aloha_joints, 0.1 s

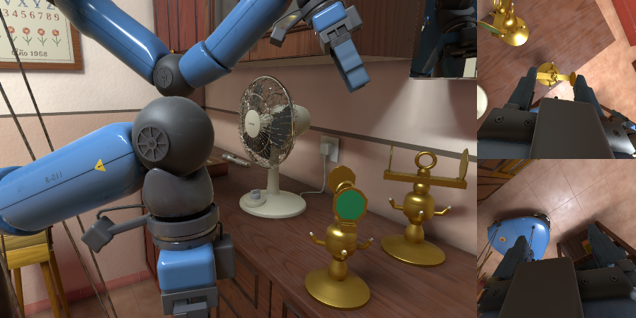R joints 24 -5 119 -2 -108 -26, 383 -355 114, 8 -7 -99, 3 -100 7, 94. L joints -28 48 84 4 -103 9, 659 -110 386, 40 -29 -87, -38 -92 12, 60. Torso joints 802. Base. Camera 392 -633 389, 12 96 -25, 99 -12 0
[-0.492, 0.844, 1.469, 0.063, -1.798, 0.159, 0.63, 0.411, -0.082, 2.071, -0.032, -1.892, -0.455, 1.00, 0.802, 0.000, 0.000, 0.000]

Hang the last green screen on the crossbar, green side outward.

[-0.491, 0.871, 1.469, 0.078, -1.811, 0.160, 0.63, 0.411, -0.082, 2.071, -0.032, -1.893, -0.455, 1.00, 0.802, 0.000, 0.000, 0.000]
